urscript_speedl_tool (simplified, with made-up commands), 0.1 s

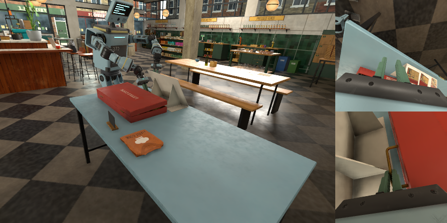R -176 499 1568, 44 77 -47, -77 4 -64, 8. L -119 436 1932, -9 94 -33, 89 -7 -45, 26. Base. Camera 588, 2 41 91, 100 -4 0

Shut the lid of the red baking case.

right: speedl(in_tool([-0.011, -0.002, 0.013, -0.04, 0.00, -0.03]), a=5)
right: rq_move(243)
left: speedl(in_tool([0.000, 0.000, 0.000, 0.00, 0.00, 0.00]), a=5)
left: rq_move(196)
set_base([0.000, 0.000, 0.00])
